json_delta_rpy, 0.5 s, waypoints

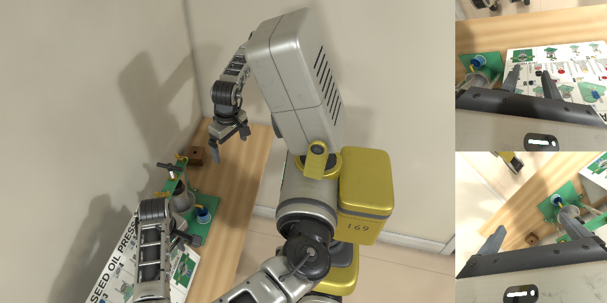R 289 -150 311, 0 0 -100, 48 87 0, 110. L 363 186 241, 0 0 -100, 35 94 0, 44. Base. Camera 79 511 1049, 21 -64 -74, -97 -24 -7

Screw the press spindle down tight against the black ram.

{"done": true}
